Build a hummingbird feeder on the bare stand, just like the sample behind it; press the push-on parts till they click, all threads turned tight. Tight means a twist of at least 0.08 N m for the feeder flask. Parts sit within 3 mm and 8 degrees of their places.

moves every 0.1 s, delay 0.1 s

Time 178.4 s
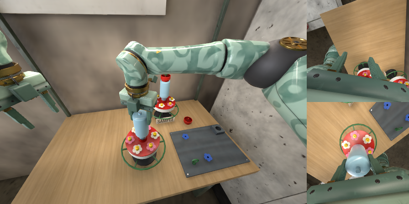C538 R489578316499600499591501459056e560520303 L416563304500600500531500595059e369530253 E500538

R500500499500553500500
R500500500500553500500e501509503
R500500500500553501500
R500500500500553501500
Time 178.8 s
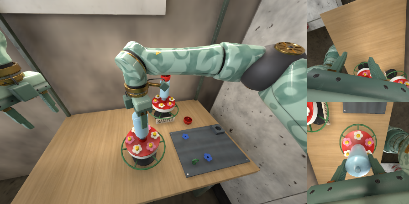C538 R489578316499600499536499407057e560522303 L416563304500600500531500595059e369530253 E500538

R500500500500553501500
R500500500500553501500
R500500500500553501500
R500500500500553501500
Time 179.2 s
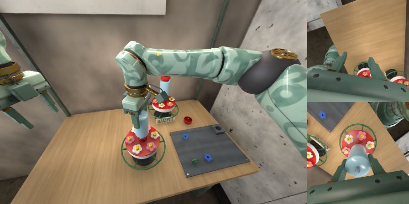C538 R489578316499600499460499408057e561525304 L416562304500600501531499595059e369530254 E500538

R500500500499553501500
R500500500499554501500
R500500500499554501500e498512503
R500500500499553501500
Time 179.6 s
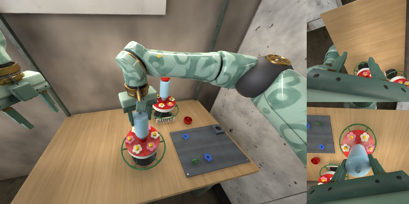C538 R489578316499600499407499464057e561527305 L416562304500600500531499595059e369530254 E500538

R500500500500553501500
R500500500500553501500
R500500500500553501500
R500500500499553501500
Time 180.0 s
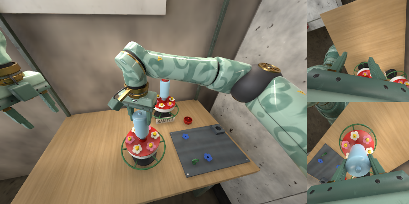C538 R489578316499600499408500540057e560532306 L416563304500600500531499595059e369530253 E500538

R500500500499553501500e499515502
R500500500500553501500
R501500500500553500500
R501500500500554500500
